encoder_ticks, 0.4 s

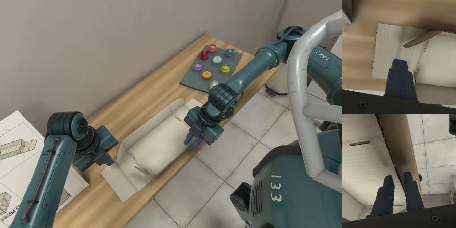R joints 80 38 -91 126 -113 64 2, 373 -20 852, 19 41 -89, -98 6 -19, 16. L joints 91 46 -86 95 95 -91 45, 487 206 916, -1 -10 -99, -7 -99 10, 0. Torso joints 319. Base. Camera 142 222 1477, 47 -37 -80, -70 -70 -9
2955,2481,1011,3479,768,2775,2071,16,3081,2576,1070,3134,3130,1018,2565,0,319,0,0,2048

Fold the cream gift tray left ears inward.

2956,2498,1014,3488,774,2774,2061,0,3079,2486,1049,3021,3082,1006,2539,0,319,0,0,2048
